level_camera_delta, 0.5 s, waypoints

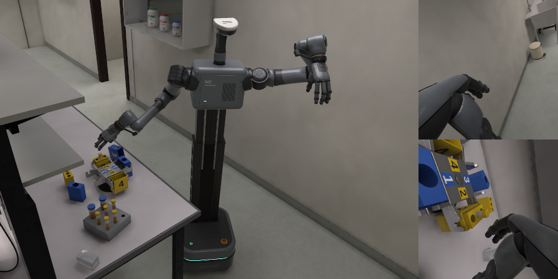R -534 1078 1622, -47 82 33, -58 -1 -81, 72, tips 16 2 124, 28 91 125, 6 91 125, -13 40 67. L 488 580 1340, 0 100 0, -14 0 99, 96, tips 17 13 122, 29 -106 123, 6 -107 125, -18 -107 121. Base. Camera 1238, 3 53 85, 100 -6 0

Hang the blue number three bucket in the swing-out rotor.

R571524559535499550500t500500500i500500500m500500500r500500500 L500500500500500500500
